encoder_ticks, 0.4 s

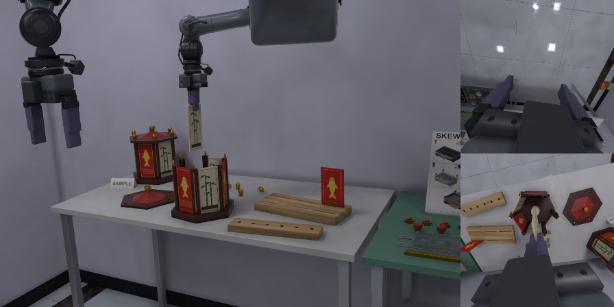R joints 53 74 -58 82 -84 -5 20, 428 -543 397, 1 7 -100, 96 -26 -1, 3. L joints 115 55 -128 112 -69 7 -147, 440 329 462, 0 0 -100, 94 -34 0, 94. Torso joints 729. Base. Camera -101 1151 628, 23 -95 -23, -97 -22 -5
2651,2893,1386,2979,1093,1994,2272,3,3358,2678,591,3325,1260,2124,380,94,729,0,0,2048

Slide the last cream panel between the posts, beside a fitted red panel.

2877,2751,1134,2761,1114,2046,2026,3,3359,2678,592,3326,1260,2125,380,94,728,0,0,2048
